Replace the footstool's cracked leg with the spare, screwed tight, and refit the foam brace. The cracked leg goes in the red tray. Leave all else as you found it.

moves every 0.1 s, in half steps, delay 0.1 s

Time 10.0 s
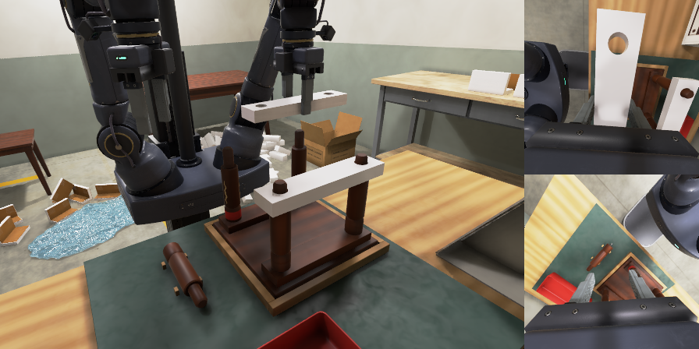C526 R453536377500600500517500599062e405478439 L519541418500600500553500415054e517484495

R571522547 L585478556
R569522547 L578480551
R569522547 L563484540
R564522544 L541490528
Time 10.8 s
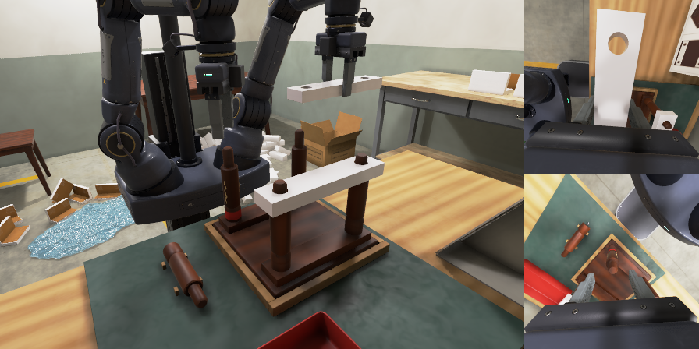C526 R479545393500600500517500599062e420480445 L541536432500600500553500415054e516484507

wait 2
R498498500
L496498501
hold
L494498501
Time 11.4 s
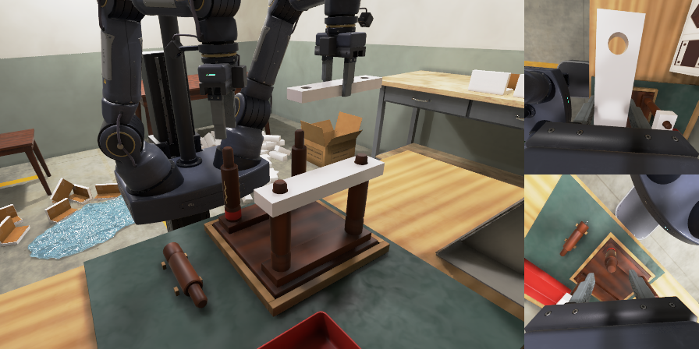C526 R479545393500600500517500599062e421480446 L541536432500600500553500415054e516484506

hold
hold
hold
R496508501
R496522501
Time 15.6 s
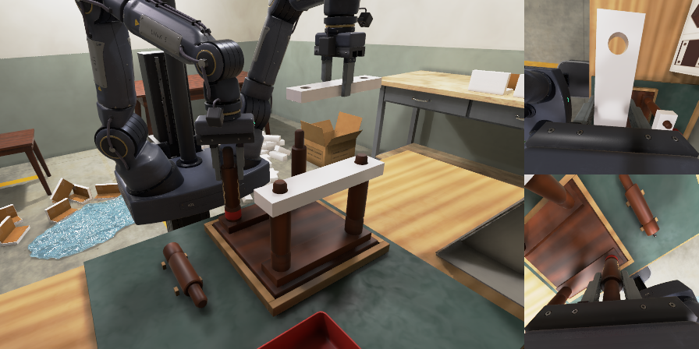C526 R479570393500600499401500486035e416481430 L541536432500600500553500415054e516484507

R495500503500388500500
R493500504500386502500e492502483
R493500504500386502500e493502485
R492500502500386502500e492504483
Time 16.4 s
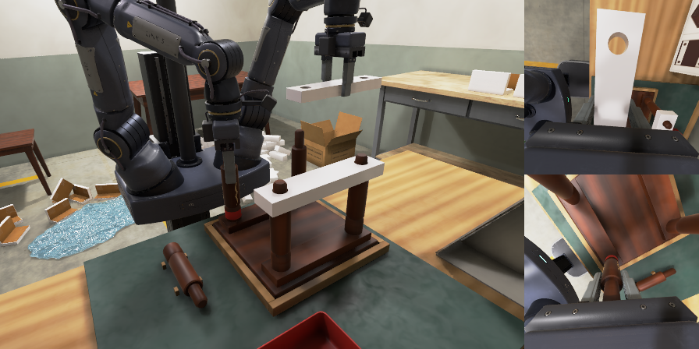C526 R480570393501600500522500403035e412483422 L541536432500600500553500415054e516484507

R492500500498388500500
R491500498498388500500
R493500497498388500500
R493500497498388500500
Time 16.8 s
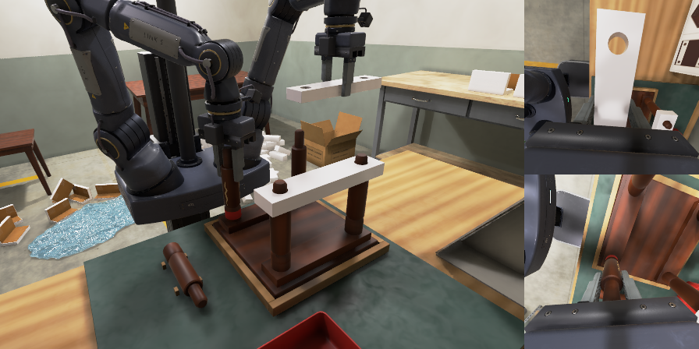C526 R479570394500600500587500451035e409484418 L541536432500600500553500415054e516484507

R493500497498384500500
R495500497500388500500
R495500497500400500500e496504491
R495500497500414500513
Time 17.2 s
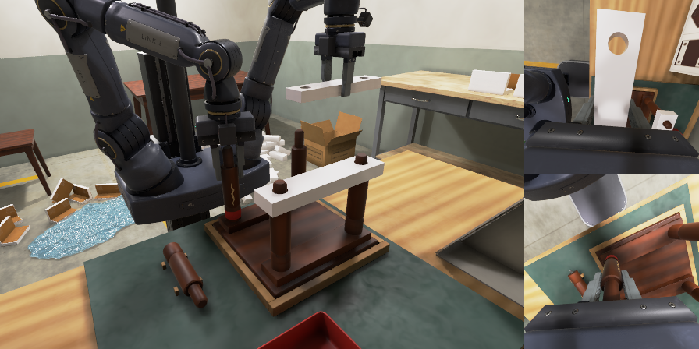C526 R479570394500600500595500530035e408485414 L541536432500600500553500415054e516484507

R496500499500450500500
R496500499500482500500
hold
R498498500500500500500
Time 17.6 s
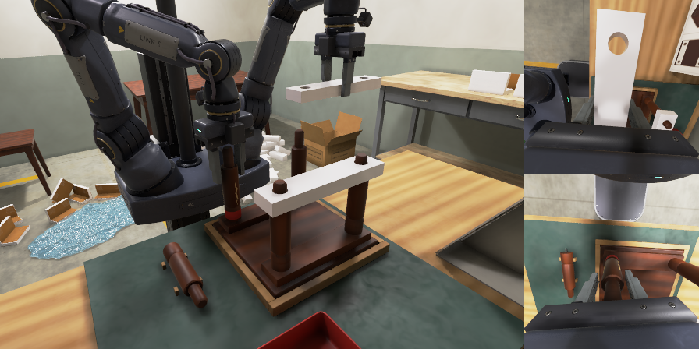C526 R479570393500600500576500566048e407486413 L540536432500600500553500415054e516484506

hold
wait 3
R498498502500534500500
R498498502500570500500
R498498502498596500500
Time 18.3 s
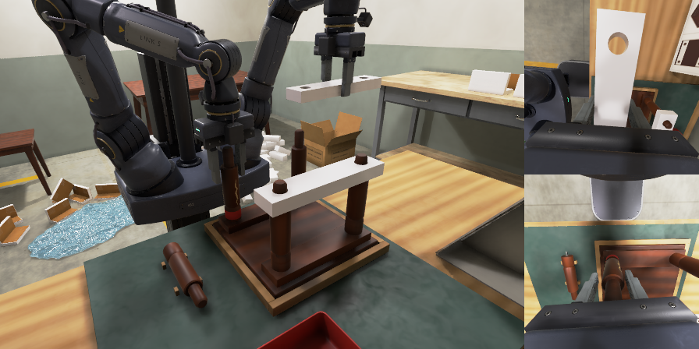C526 R479570393500600500585500552048e407486413 L540536432500600500553500415054e516484507

R498500502498606500500
R498500502500614500500
R498498500500616498500
R498498500500614498500
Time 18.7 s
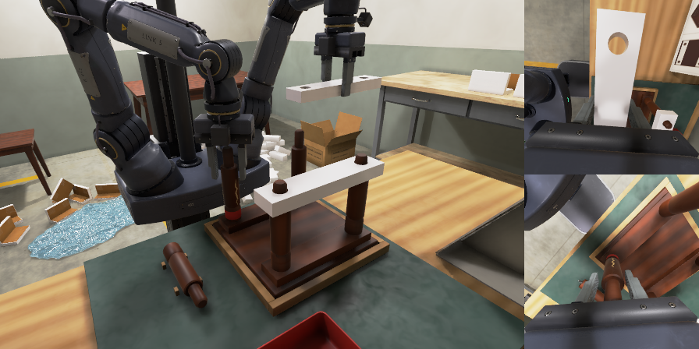C526 R479570393500600500598500478048e409484416 L541536432500600500553500415054e516484507

R498500500500614500500
R498500502500614500500
R498498502500614500500
R498498502500612500500e515494522
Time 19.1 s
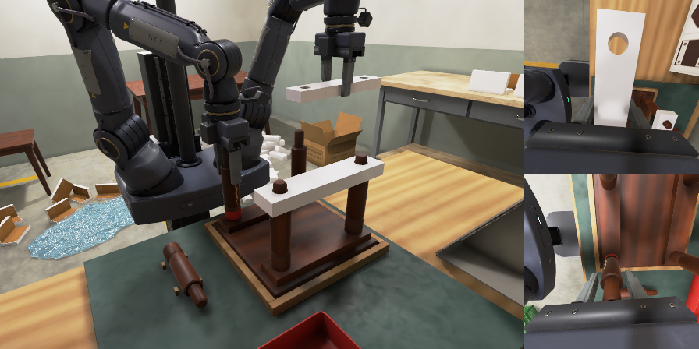C526 R479570393500600500549500413048e410483420 L541536432500600500553500415054e516484507

R498498500500614500500
R498500500500614500500
R498500500500612500500
R498498502500616500500
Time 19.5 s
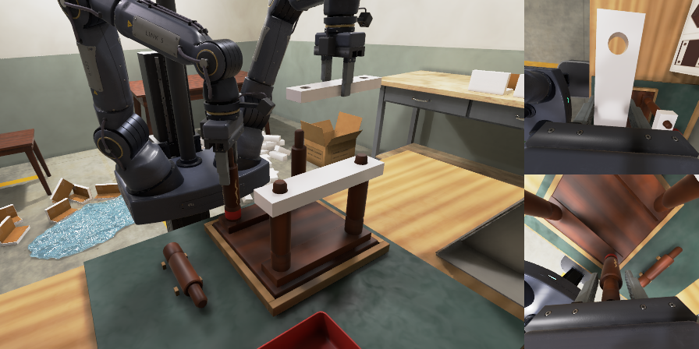C526 R479570393500600500469500405048e412482424 L541536432500600500553500415054e516484507

R498498502500614500500
R498498500500614500500
R498500500500612500500
R498500502500614500500e518496527
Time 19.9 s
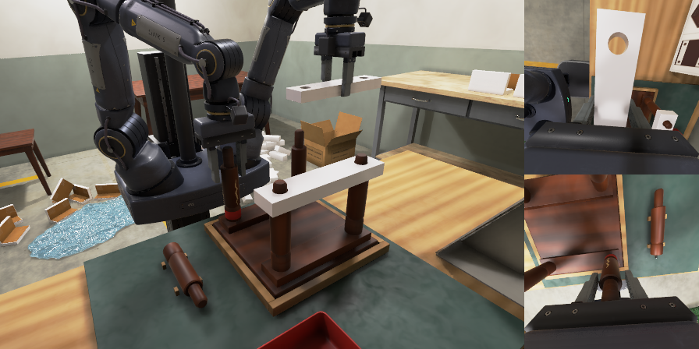C526 R479569393500600500409500459048e415481428 L541536432500600500553500415054e516484507

R498498502500614498500
R498498502500612498500
R496500501500612500500
R498500500500612500500
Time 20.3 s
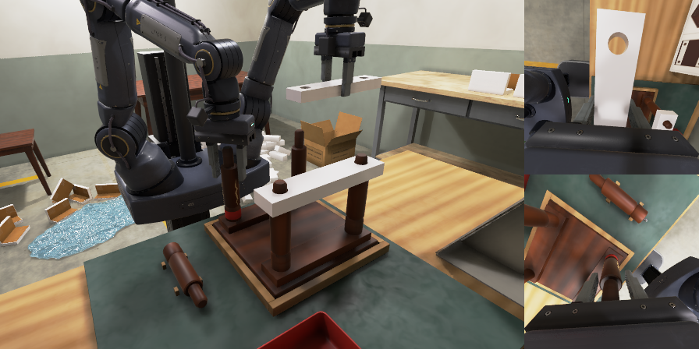C526 R479570393500600500408500540048e418481433 L541536432500600500553500415054e516483507

R498498500500612500500
R498498500500612500500e528504535
R498498500500610500476
R498500502500602500500
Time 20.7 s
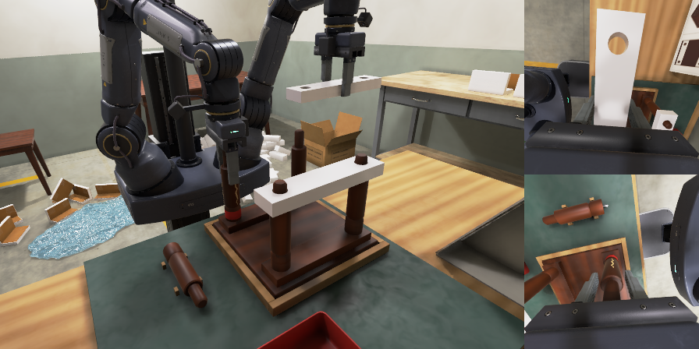C526 R479570393500600500467500595048e423481439 L541536432500600500553500415054e516484507

R498500502500586500500
R496498501500550500500
hold
hold
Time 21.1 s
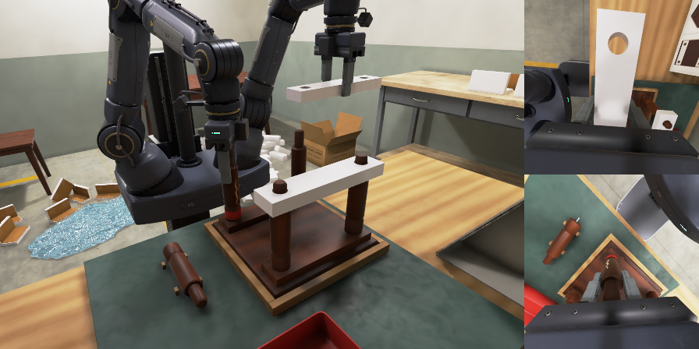C526 R479570393500600500517500599036e427482445 L541536432500600500553500415054e516484507

R498498500500494500500
R498498500500466500500
R498498500500432500500
R498498500500406500500
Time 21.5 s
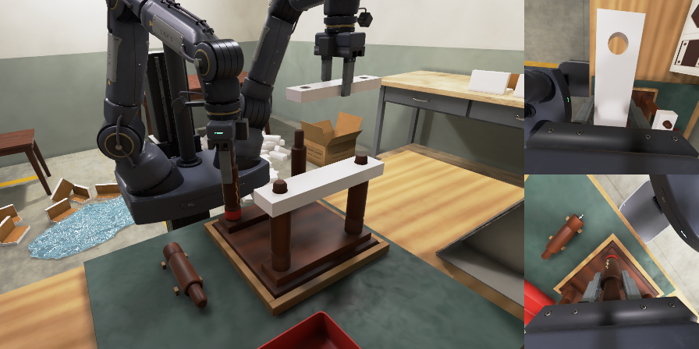C526 R479570393500600500501500600035e427482444 L541536432500600500553500415054e516484507

R498498500500392500500
R498498500500388500500
R496498503500386500500
R496498503500388500500
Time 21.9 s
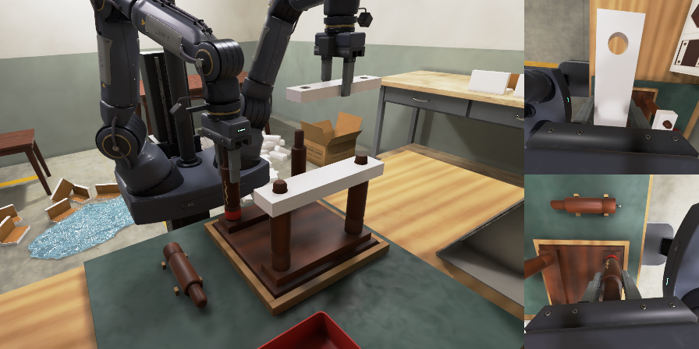C526 R479569393500600500430500572035e421481437 L541536432500600500553500415054e516484507

R496498503500386500500
R496498503500386500500
R496498503500386500500
R495498503500386500500
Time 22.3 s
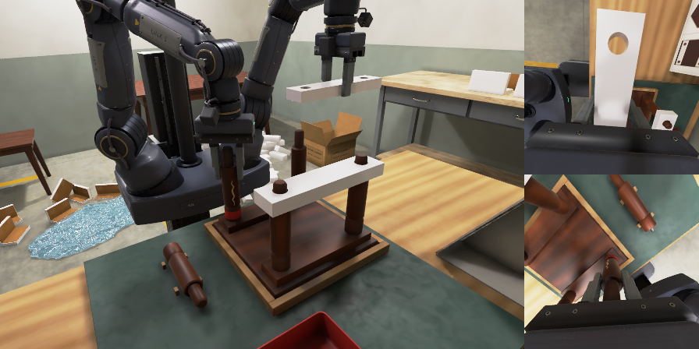C526 R479569393500600500400500497035e417481431 L541536432500600500553500415054e516484507

R495498503500388500500
R495498503500388500500e491502484
R495498503500386500500
R495498503500388502500
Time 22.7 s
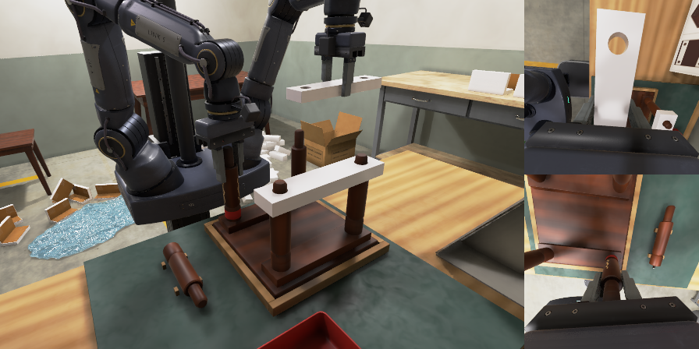C526 R479569393500600500435500424035e414482427 L541536432500600500553500415054e516484507

R492498502500388502500
R492500502500388502500
R492500502500384502500
R492500502500386502500
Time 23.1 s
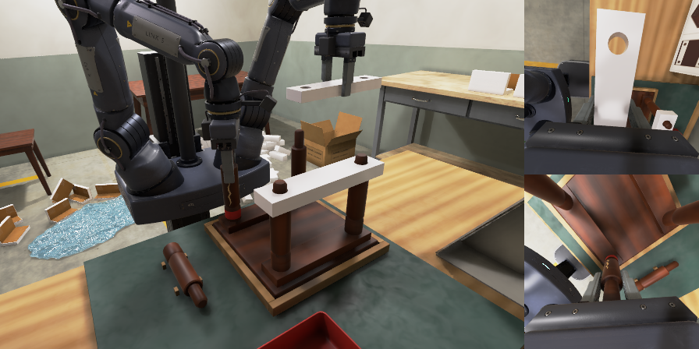C526 R480569393501600500511500401035e412482423 L541536432500600500553500415054e516484507

R492500500500386502500
R492500500500388502500
R494500499498384500500
R494500499498388500500e496504489
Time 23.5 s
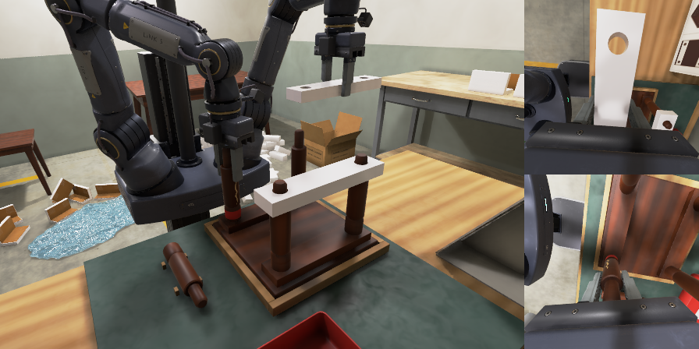C526 R479569393500600500581500442035e410484418 L541536432500600500553500415054e516484507

R494500499498388500500
R493500497498388500500
R495500497498390500500
R496500499498398500500
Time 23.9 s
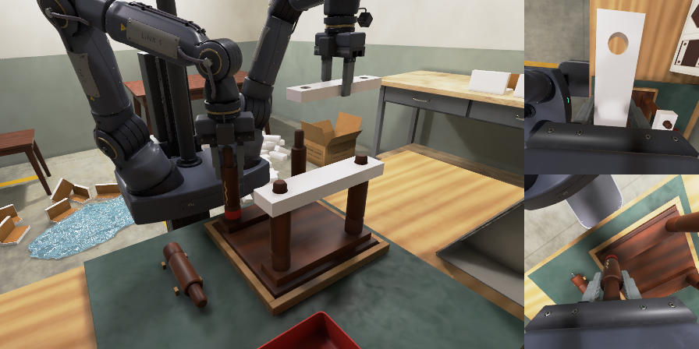C526 R479569393500600500598500520035e408485415 L541536432500600500553500415054e516484507

R496500499498414500513
R496500499498450500500
R496498499500480500500
hold
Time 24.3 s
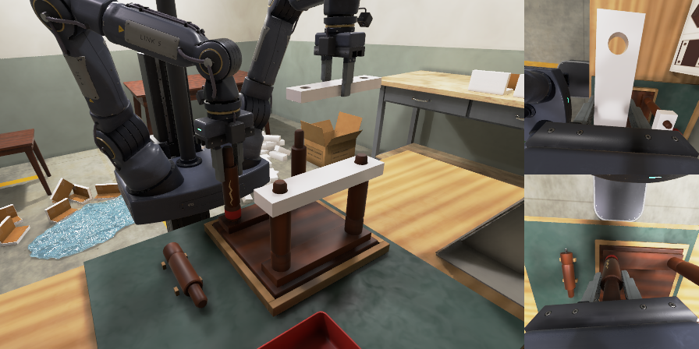C526 R479569393500600500576500565038e407486413 L541536432500600500553500415054e516484507

hold
hold
hold
hold
R498500500498534500500
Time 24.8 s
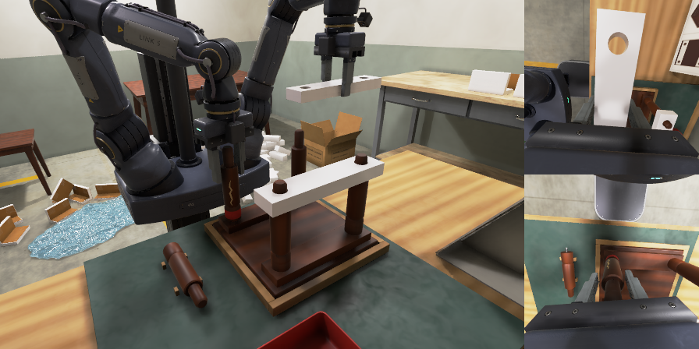C526 R479569393500600500575500566048e407486413 L540536432500600500553500415054e516484507

R498500500498570500500
R498498502500594500500
R498498502500606498500
R498498502500614498500
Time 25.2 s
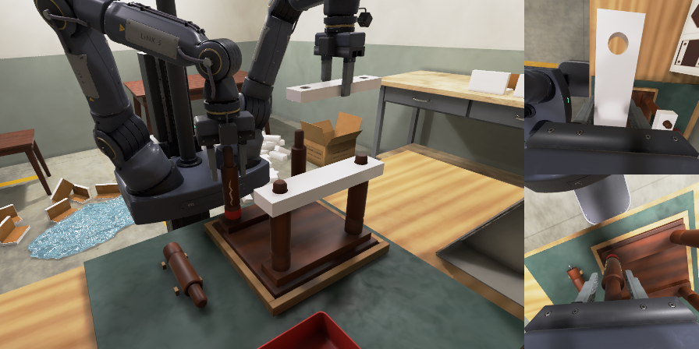C526 R479569393500600500598500519048e408485414 L541536432500600500553500415054e516484507

R498500502500614500500
R498500500500614500500e515494522
R500500500500612500500
R498498502500614500500
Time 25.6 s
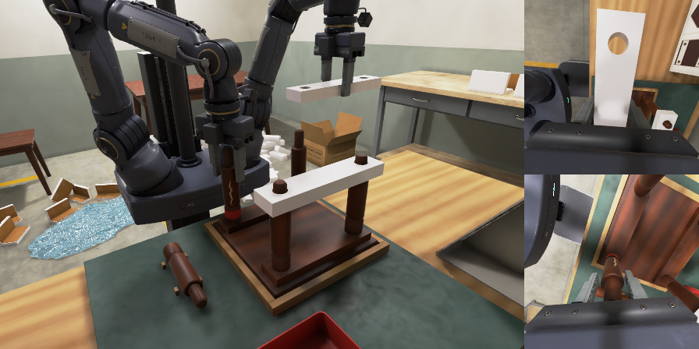C526 R479569393500600500580500440048e409484418 L541536432500600500553500415054e516484507

R498498500500614500500
R498498500500612500500
R498500500500612500500
R498500502500614500500
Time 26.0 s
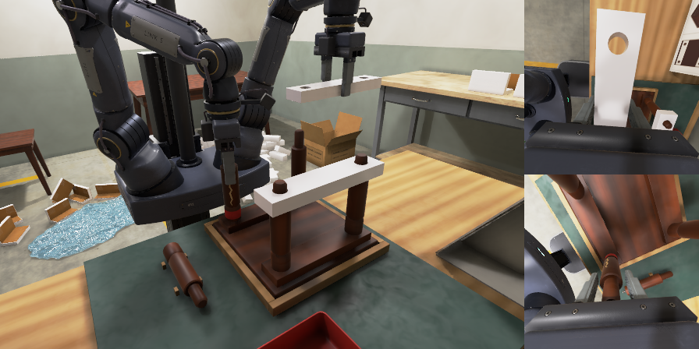C526 R479569393500600500509500400048e411483422 L541536432500600500553500415054e516484507

R498498502500612500500
R498498502500614498500
R498498500500612498500e513496524
R498498500500612500500
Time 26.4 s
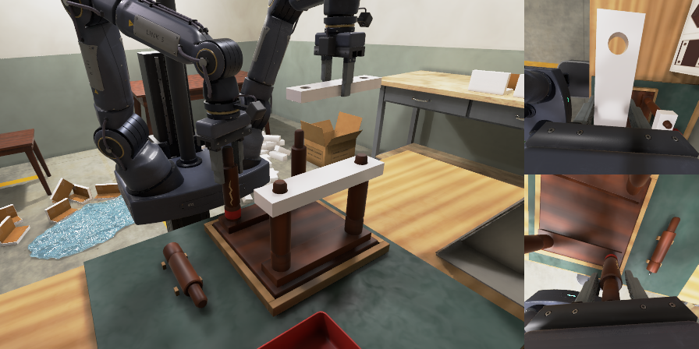C526 R479569393500600500433500426048e413482425 L541536432500600500553500415054e516484507

R498498502500612500500
R496500503500614500500
R496500501500616500500
R498500500500612500500
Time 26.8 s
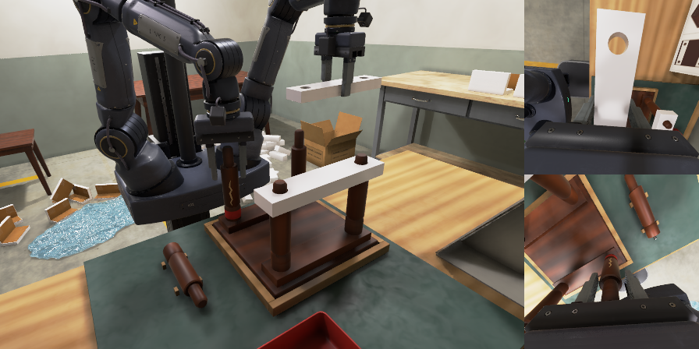C526 R479569393500600500400500499048e416481431 L541536432500600500553500415054e516484507

R498498500500614500500
R498498502500612500500
R498498502500614500500e525500534
R498500500500614500500
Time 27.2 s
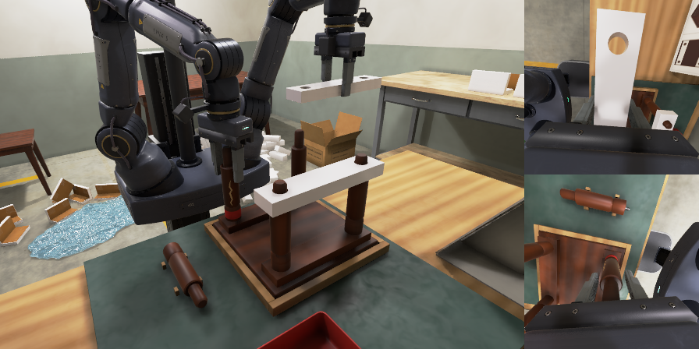C526 R479569393500600500432500573048e420481435 L541536432500600500553500415054e516484507

R498500500500610498476
R498500500500602500500
R498498502500586500500
R498498500498550500500
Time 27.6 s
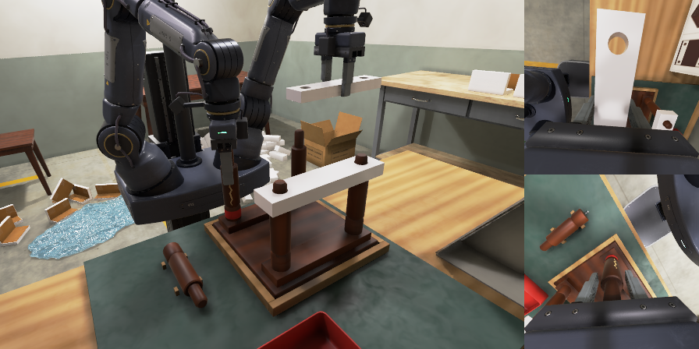C526 R479569393500600500502500600048e425481442 L541536432500600500553500415054e516484507

R496498501498518500500
R496498501500502500500
R496498501500494500500
R496498501500466500500
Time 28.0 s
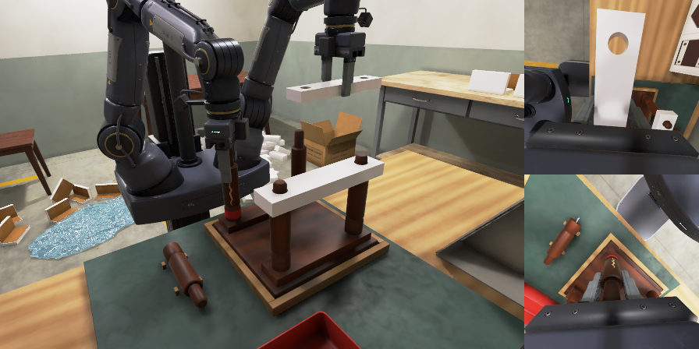C526 R479569393500600500517500599035e427482444 L541536432500600500553500415054e516484507

R496498501500432500500
R496498501500406500500
R496498501500392500500
R496498501500388500500
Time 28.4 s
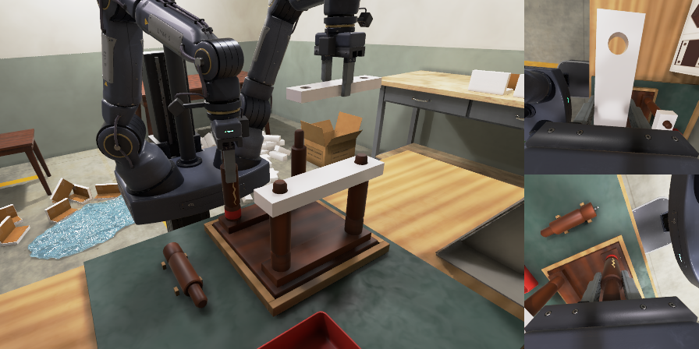C526 R479569393500600500464500593035e423481440 L541536432500600500553500415054e516484507

R496498501500388500500
R496498501500384500500
R496498503500384500500
R496498503500386500500
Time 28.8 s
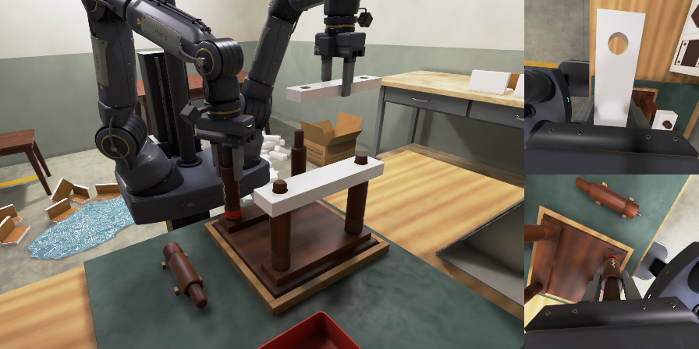C526 R479569393500600500408500538035e419481434 L541536432500600500553500415054e516484507

R496498503500386500500
R495498503500386500500
R495500503500384500500e491502484
R495500503500386500500
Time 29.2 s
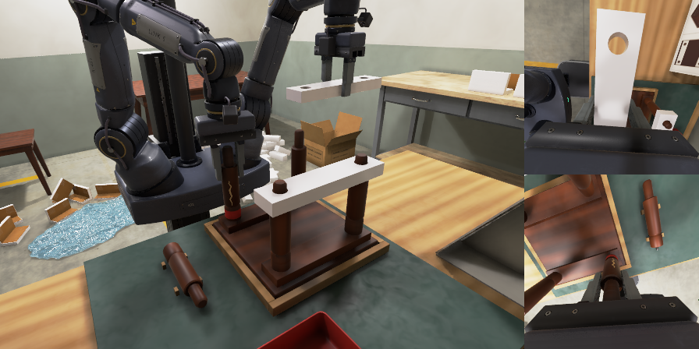C526 R479569393500600500410500457035e415481428 L541536432500600500553500415054e516484507

R494500501500388500500
R494500501500384500500
R494500501500386500500
R494500501500388500500
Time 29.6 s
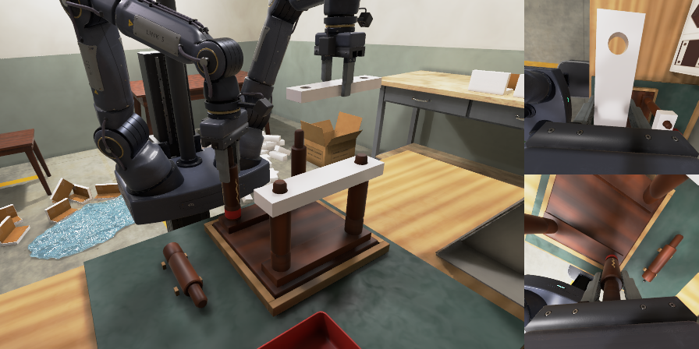C526 R479569393500600500470500404035e413482425 L541536432500600500553500415054e516484507

R494500501500386500500
R494500501500384500500
R494500499498386500500
R494500499498388500500
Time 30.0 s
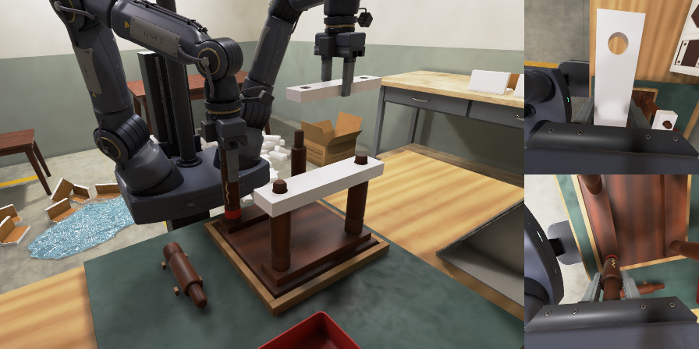C526 R479569393500600500551500414035e411483420 L541536432500600500553500415054e516484507

R494500499500388500500
R494500499498386500500
R494500499498386500500
R496500499500386500500e496504489
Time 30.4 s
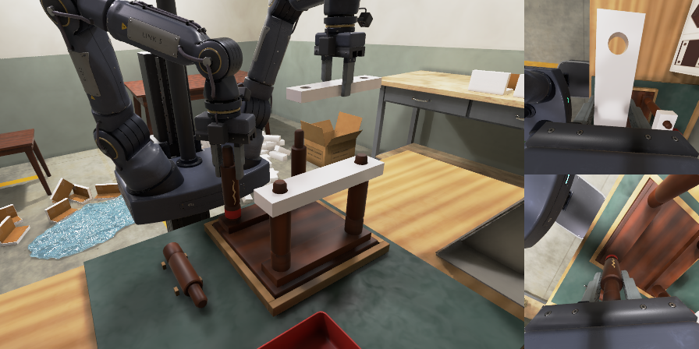C526 R479569393500600500598500479035e409484417 L541536432500600500553500415054e516484507

R496500499500386500500
R496500499500396500500
R496500499500414500513
R496500499500448500500
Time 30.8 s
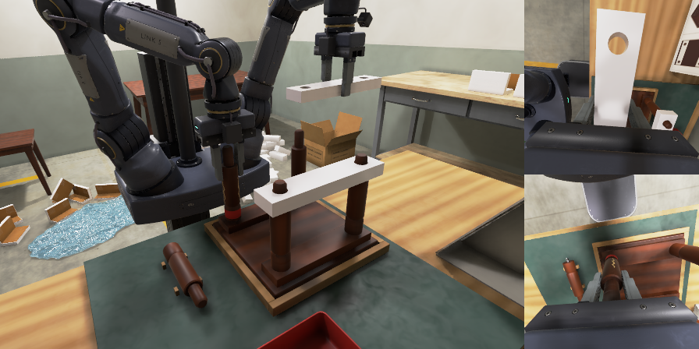C526 R479569393500600500585500553035e408485414 L541536432500600500553500415054e516484507

hold
hold
hold
R498498502
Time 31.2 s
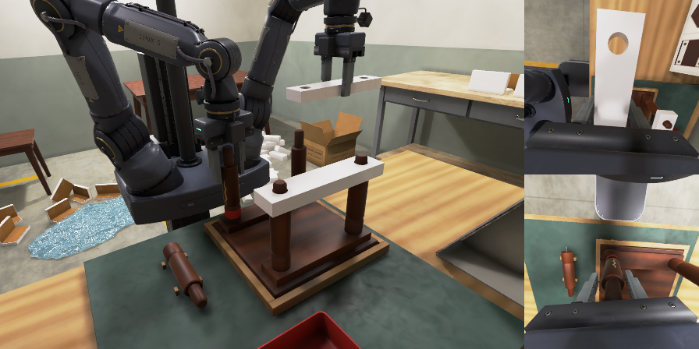C526 R479569393500600500575500566048e407486413 L540536432500600500553500415054e516484507

hold
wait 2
R498498502500534500500
R498498502500570500500
R498498500500596500500
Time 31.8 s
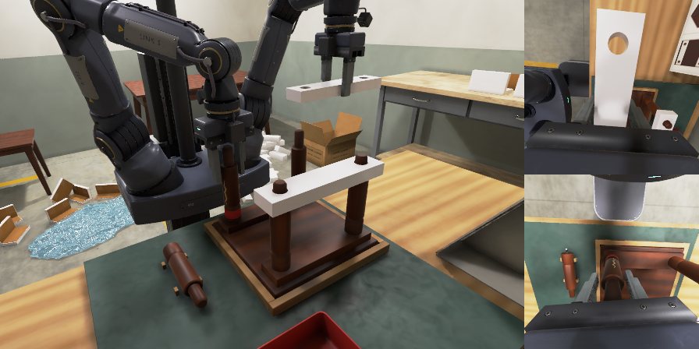C526 R479569393500600500581500558048e407486413 L540536432500600500553500415054e516484507

R498500500500608500500
R498500500498610500500
R498500502498612500500
R498498502500616500500
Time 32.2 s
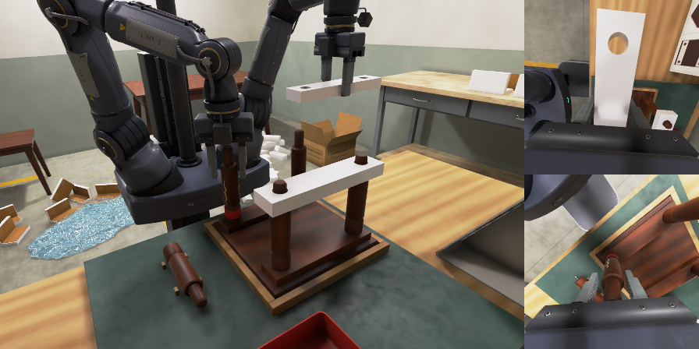C526 R479569393500600500599500488048e408484416 L540536432500600500553500415054e516484507

R498498502500616500500
R498498500500612500500
R498500500500612500500e511494522
R498500500500614500500
